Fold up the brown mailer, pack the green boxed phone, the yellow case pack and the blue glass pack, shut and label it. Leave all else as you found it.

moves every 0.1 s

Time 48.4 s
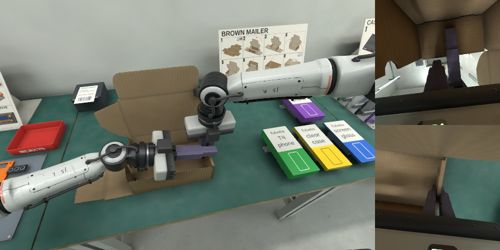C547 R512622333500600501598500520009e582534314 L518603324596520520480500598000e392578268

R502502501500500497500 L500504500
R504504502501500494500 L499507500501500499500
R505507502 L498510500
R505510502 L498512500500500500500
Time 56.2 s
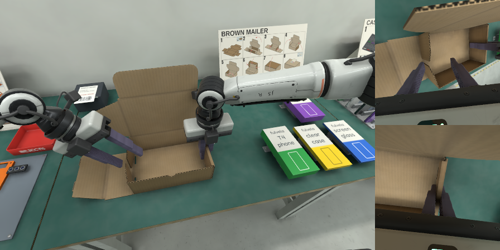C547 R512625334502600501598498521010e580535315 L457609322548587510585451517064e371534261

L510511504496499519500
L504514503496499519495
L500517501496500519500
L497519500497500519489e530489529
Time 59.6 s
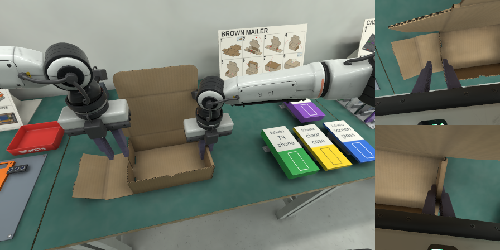C547 R512625334502600501598498521010e580536315 L447601320501600501598499521033e388517279

L456495492500500497500e466502465
L452501491500500496500e467505461
L453505492500500497500
L454511492500500497500
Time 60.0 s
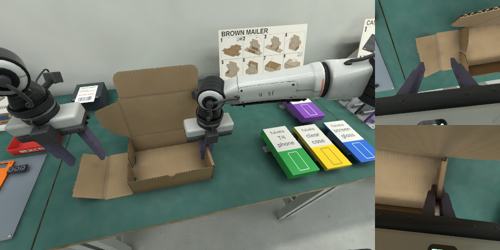C547 R512625334502600501598498521010e580536315 L427602315507600502598493521070e374520262

L455515491500500497500
L455516491500500497500
L456518492500500497500
L458522493500500498500
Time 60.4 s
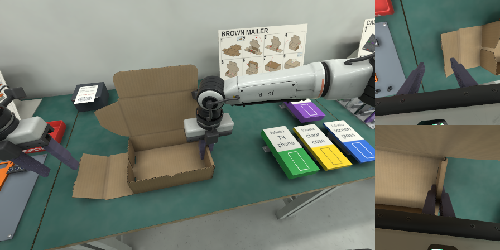C547 R512625334502600501598498521010e580536315 L407609311513599502597487521070e365527246

L470530495500500499500
L487541498e499508499
L498536501500500500500e502504508
L501518502
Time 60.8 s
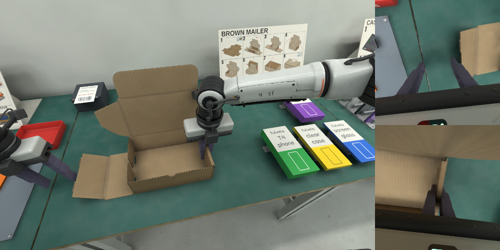C547 R512625334502600501598498521010e580535315 L402623310514599502597486520070e364531243

hold
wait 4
L500500501
hold
L500500501
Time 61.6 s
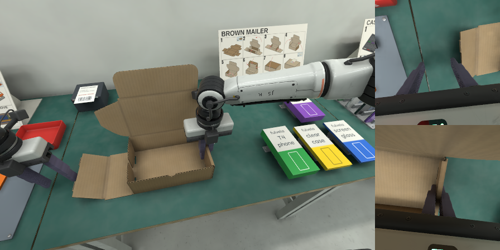C547 R512625334502600501598498521010e580535315 L402623310513599503597486520070e364531244

hold
hold
L514500504502500492500
L528498506503500485500
L533495507503500483500
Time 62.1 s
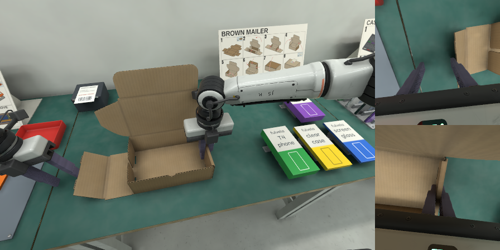C547 R512625334502600501598498521010e580535315 L410622312528596506594472520069e364532243

L535492508504500482500
L533490508504500482500
L532489508503500482500
L534488508503500482500
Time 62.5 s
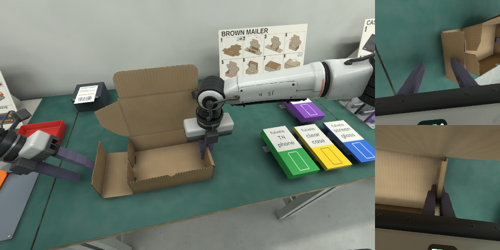C547 R512625334502600501598498521010e580535315 L424617315552585511583447518069e364535242

L536487508504500482500
L537489508504500482500
L538491508503500483500e502508507
L537492508502500487500e504505513
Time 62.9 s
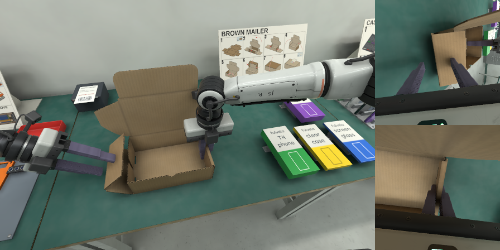C547 R512625334502600501598498521010e580536315 L440612318572568516566426514070e364538243

L535492508e505499517
L530492506499501504500
L524492505497501513500
L518495504496500517500
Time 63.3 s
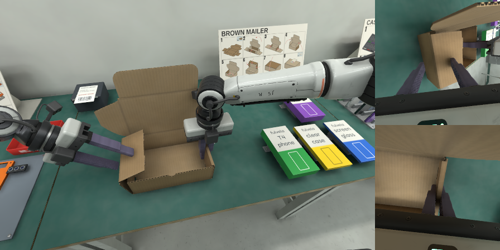C547 R512625334502600501598498521010e580535315 L452608320565574514573433515070e367534252

L515499504496500518500
L514503505496500519500
L514507505496500519494
L510512504496500519500
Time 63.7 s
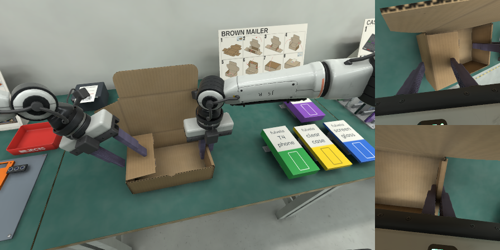C547 R512625334502600501598498521010e580535315 L459610322542590509589457518070e376523267

L504515502496499519489e534478534
L500517501496499519500e535482531
L498519500496500518479e535487528
L495521500496500517500
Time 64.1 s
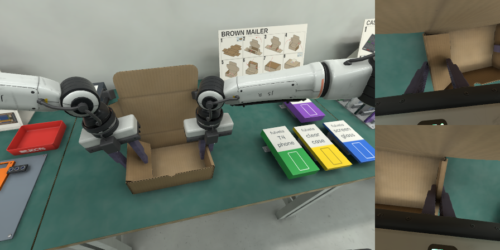C547 R512625334502600501598498521010e580536315 L458617322515599503597485521048e391516281

L494521500497500515490
L491515499498500511485
L491509499498501507500e506504505
L492505498e497509501
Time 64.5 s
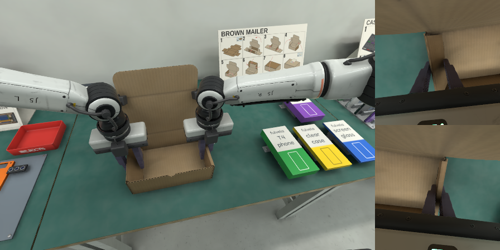C547 R512625334502600501598498521010e580536315 L455622322500600500598500520035e400516288

L494504499e495507499
Le496505499
hold
hold
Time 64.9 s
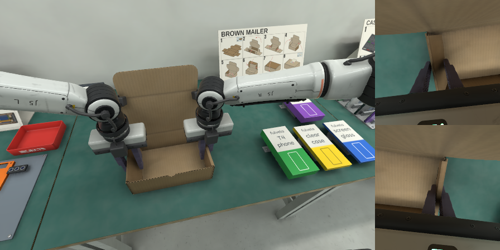C547 R512625334502600501598498521010e580536315 L455622321501600500598499520035e399518287

L497502499499500501466
hold
hold
hold
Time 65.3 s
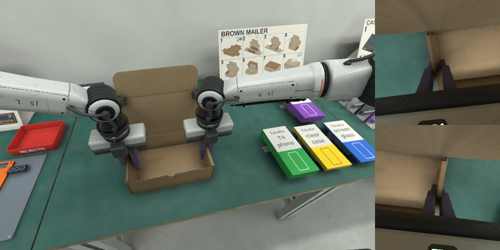C547 R512625334502600501598498521010e580536315 L454623321500600500598500521015e399518287

hold
L500501500500500500500
hold
hold
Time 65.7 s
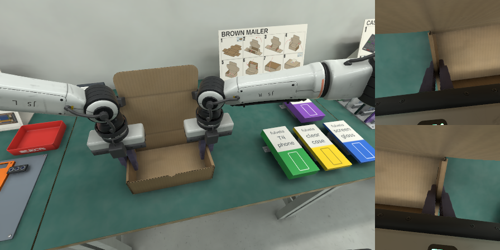C547 R512625334502600501598498521010e580536315 L454623321500600501598500521010e398518287

hold
hold
hold
hold
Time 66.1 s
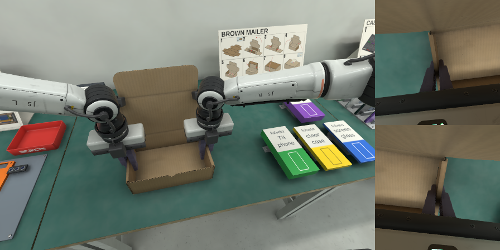C547 R512625334502600501598498521010e580536315 L454623321500600500598500521009e398518287

hold
hold
hold
hold
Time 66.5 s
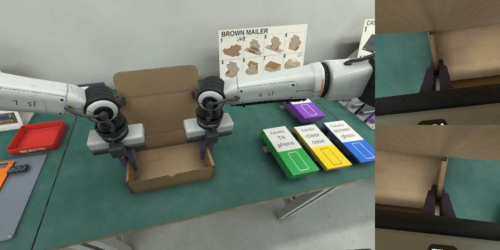C547 R512625334502600501598498521010e580536315 L454623321500600500598500521009e398518287

R505510501500501495521
hold
hold
hold
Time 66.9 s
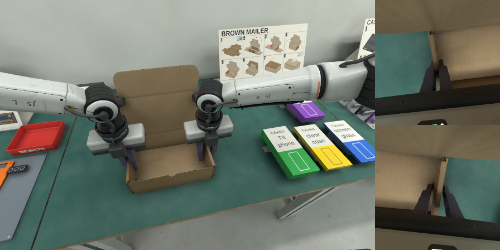C547 R513628334505600501598495520031e579536314 L454622321500600500598500521009e398517286

R501500500
hold
R500493500500500501500
R498472499499499504500
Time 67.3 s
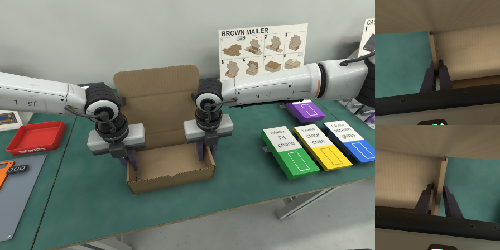C547 R513625333504600501598495520031e579536314 L454622321500600500598500521009e399518287

R497453498499499505500
R498447499
R496455499499500501500e502476497
R487477497
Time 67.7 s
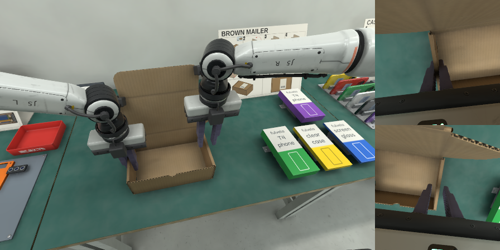C547 R511604333500600501598500521031e583526313 L454622321500600500598500521009e398518287

R482498497500500500500
R489512498
R497517499
R500516500
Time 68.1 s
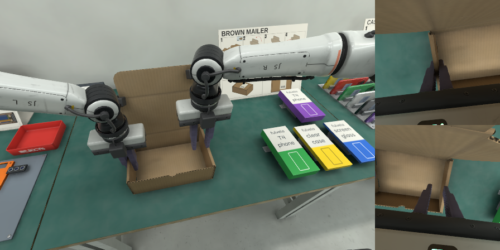C547 R507608332500600501598500521031e579527314 L454622321500600500598500521009e398518287

R500514500
R501514500
R501507499499501500500
R499489495498504501500
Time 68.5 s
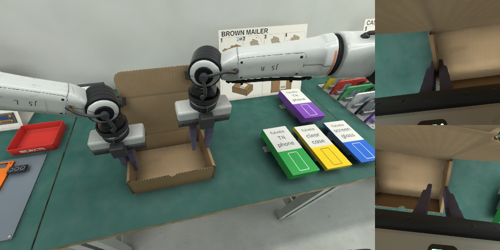C547 R507608332502600500598498520031e578527314 L454622321500600500598500521009e399518287

R496474491498511503470
R494475491497525504500
R492488491494537504500
R491496493493542505500e505497498
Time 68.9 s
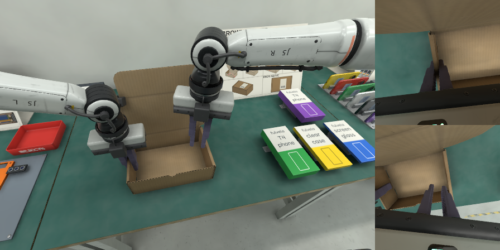C547 R504600328495600495597504477010e580524313 L454622321500600500598500521009e399518287

R491497493493542505500
R491498493493542505500
R490500494493543505500
R489500495493543504500
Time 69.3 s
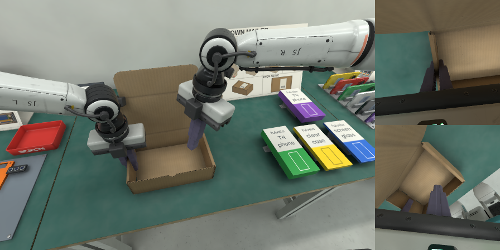C547 R500599325483598492563504422000e584524312 L454622321500600500598500521009e398518287

R487500494493540506500
R483500493492534511500e515506495
R476501491490525519500e524515492
R465502488489512531500e532532488
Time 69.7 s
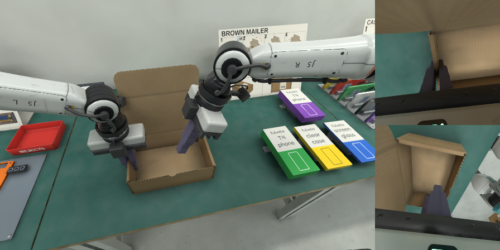C547 R491599321458590490522500403000e590527310 L454622321500600500598500521009e399518287

R458501486490503540500
R458500487491500542500
R460499488492500541500e515566480
R463498490493500540500e504566479
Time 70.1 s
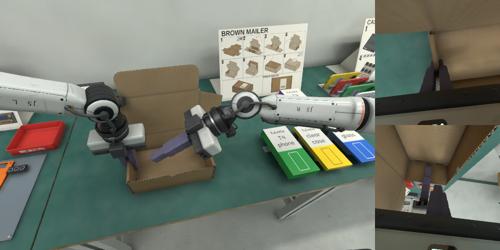C547 R473599315414548480522499402000e600551303 L454622321500600500598500521009e398518287

R466499492493501537500e491570477
R460506492496501525500e476560485
R452514490499501511500e464537500
R464511491
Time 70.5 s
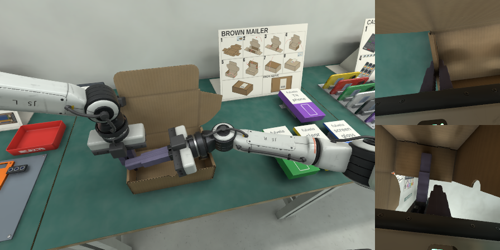C547 R455602311404519479521500402000e590574299 L454622321500600500598500521009e399518287

R486505496
hold
hold
R500503500 L499502500499500503500
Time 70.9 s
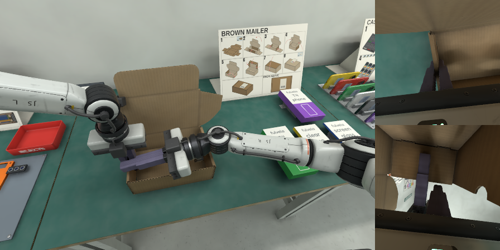C547 R453603310404519480521500402000e588576299 L454622321500600500598500521009e399518287

R500506500 L498504500498500506500
R501510500 L498507500
R502512500 L498510499
R503514501 L498514499499500504500
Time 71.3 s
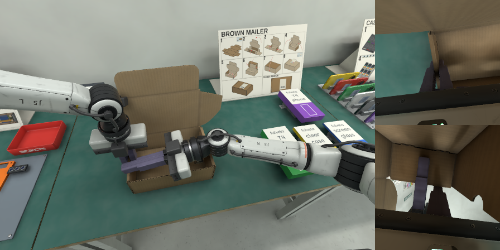C547 R453605311404518480521501402000e587578299 L454623322498600500598502520010e400518288

R504518501 L497516499
R505520502 L497516499
R505522502 L497516499
hold
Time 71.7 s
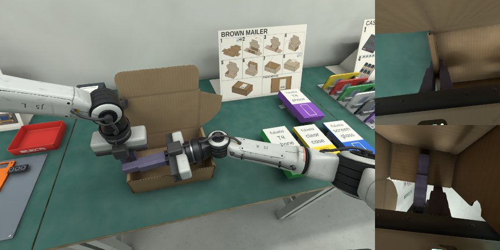C547 R454605311403515479521502402000e586581297 L454625322498600501598502520010e400519289

hold
hold
hold
R505507502 L497511498498500504520
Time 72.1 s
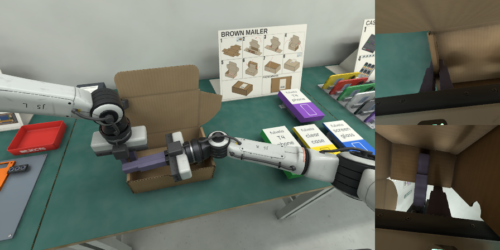C547 R454605311403515479521501402000e587581297 L454625322498600501598502520010e400519289

R508493503
R524483507501500491500
R539478510502499487500
R541487510504499477500e525435516 L500501501499500503500
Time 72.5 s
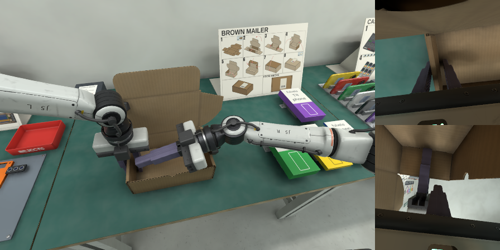C547 R466599313407531480521499402000e596567299 L453627321495600499598505520030e401520289

R535490511507499469500e511432519 L497502498
R534500511508500462500e497434519 L501482500501500499500
R537501513508500460500e486437518 L502459501501500495500
R543500514508500461500e480441514 L502447501501500495500
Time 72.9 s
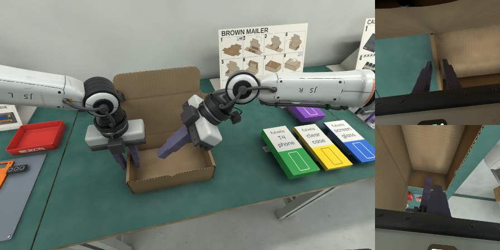C547 R481598318438577486521500402000e596539307 L454616321499600500598501521030e399516286

R547500514508500463500 L502448500
R556500515507500469500 L509467502
R565501514505500475500 L518491503
R569502513504500478500 L516508503
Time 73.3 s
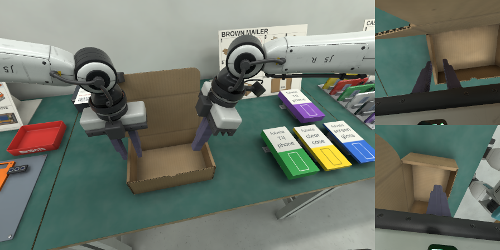C547 R507599325475597495520500402000e594524308 L459605322500600500598500520030e399510284

R569502513504500479500e515484488 L507516502
R563501510502505482500 L500517500
R555500508501512485540 L499515500
R544501506500523491540 L499514500e503504503
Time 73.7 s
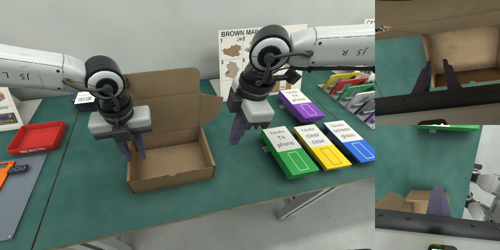C547 R533598330498600500507500400000e601519303 L460609323499600501598501521030e401512287

R533502504500534496540 L498512499
R529501503499539498540 L496495496
R527500502499540499540e517499485 L493473492500498499500
R527500501500541500540e516498484 L488462491501487499500
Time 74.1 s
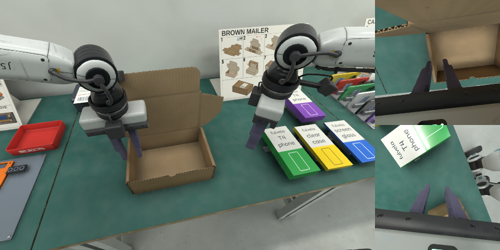C547 R546599330500600500450500414050e610519295 L458601320500600500597500524030e400508284

R527500501500541500540 L482467489500474499500
R527500502500540500540 L477476489499467500500
R527501502500539499534 L475479489499466500500e483485476
R531503502500536499500 L474479489500466500500e483485474
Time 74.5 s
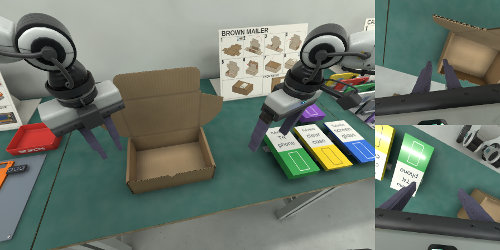C547 R558599331500600500409500458113e617520288 L448590315500600500574500567030e391501273

R536506504500530500500 L474479489500466500500
R545512508500518500500 L474479492499467500500
R552518510 L474478496499467501505
R538514507500501499500 L475478500499466501500e488499482
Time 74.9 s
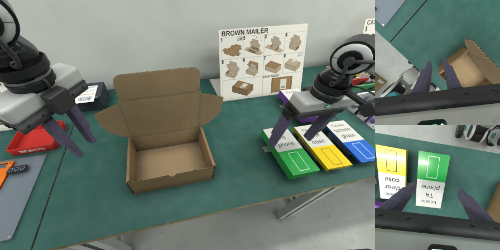C547 R578604335499600499402499480113e625526278 L436580312500600500531500595030e384497262

R515505503 L475477503500466500500e489502484
R501500501 L473477506500467500500
L474478506500468501500
L484485504500478501500
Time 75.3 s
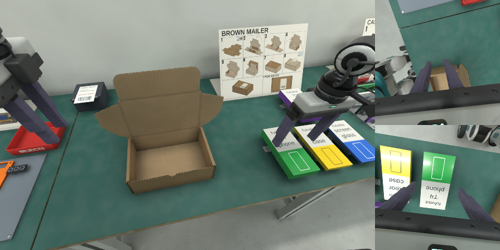C547 R580605335500600500402500480113e626527277 L425570314500600500483500598035e380497255

Le498502500
L499500501
L499501500499500500500
hold
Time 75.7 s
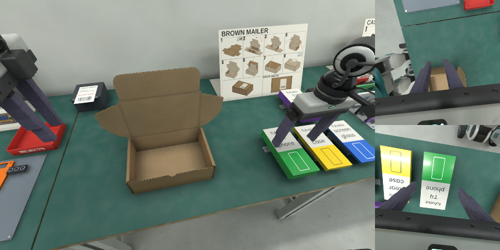C547 R579605335500600500402500480113e626527277 L425570314500600499479501598035e379498255

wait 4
L501500499
hold
L500500500
hold
hold
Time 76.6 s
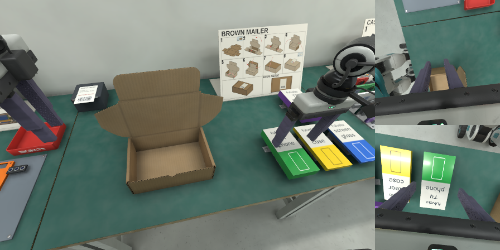C547 R579605335500600500402500480113e626527277 L425570314500600499479501598035e379498255

R503513502500500500495
R505525505
R504530504
R501529501500500500496
